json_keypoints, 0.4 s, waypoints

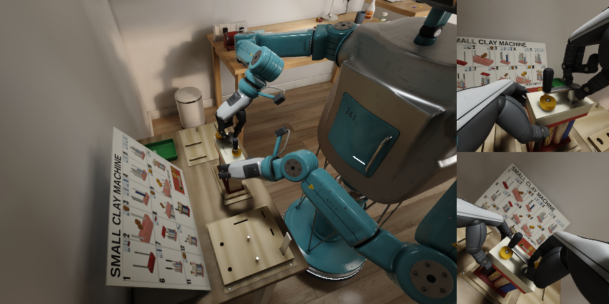R 489 -139 210, 1 0 -100, 100 -2 1, 2, tips 18 34 122, 16 59 124, 7 45 63. L 503 -71 145, -2 -71 -70, -100 2 1, 50, tips 16 -14 124, 22 -82 125, 3 -76 125. Base. Camera 658 339 667, -22 -65 -72, -94 35 -3
{"right": {"points": [487.4, -138.7, 329.7, 477.4, -138.8, 209.6, 499.9, -139.2, 209.8], "thumb": [18.5, 34.5, 122.5], "index": [16.4, 59.3, 123.9], "middle": [6.6, 44.7, 62.9]}, "left": {"points": [505.4, 15.1, 229.3, 467.9, -69.7, 145.5, 537.5, -71.4, 145.0], "thumb": [16.5, -14.0, 124.2], "index": [22.3, -81.5, 125.4], "middle": [3.1, -75.8, 125.2]}, "base": [0.0, 0.0, 0.000]}

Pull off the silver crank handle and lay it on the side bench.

{"right": {"points": [487.1, -138.8, 337.6, 478.1, -138.8, 217.5, 498.1, -139.2, 217.7], "thumb": [22.2, 69.6, 103.4], "index": [22.5, 24.7, 103.3], "middle": [6.5, 44.2, 63.7]}, "left": {"points": [504.8, 14.6, 225.8, 475.5, -69.7, 141.0, 530.1, -71.0, 141.1], "thumb": [19.3, -57.3, 110.2], "index": [20.6, -51.6, 118.4], "middle": [4.9, -59.8, 120.0]}, "base": [-0.1, 0.1, 0.000]}
